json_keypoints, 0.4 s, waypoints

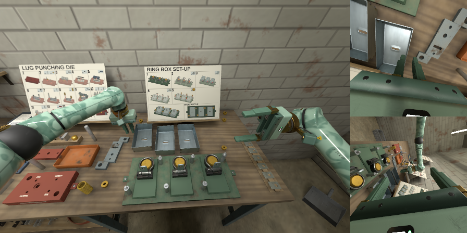R 403 -242 282, 0 99 -13, 0 13 99, 110. L 576 212 102, -1 -7 -100, -6 100 -6, 20. Base. Camera 137 -5 571, 76 -4 -65, -5 -100 0
{"right": {"points": [402.8, -361.3, 296.7, 402.8, -250.5, 217.1, 402.5, -234.1, 346.1]}, "left": {"points": [576.9, 219.4, 221.3, 574.8, 231.3, 100.3, 577.3, 191.8, 102.9]}, "base": [0.0, 0.0, 0.000]}

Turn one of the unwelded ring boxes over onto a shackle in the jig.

{"right": {"points": [406.9, -367.0, 292.2, 405.1, -246.8, 227.7, 406.7, -247.2, 357.7]}, "left": {"points": [576.3, 219.6, 214.9, 575.2, 231.4, 93.8, 577.7, 191.9, 96.5]}, "base": [0.0, 0.1, 0.000]}
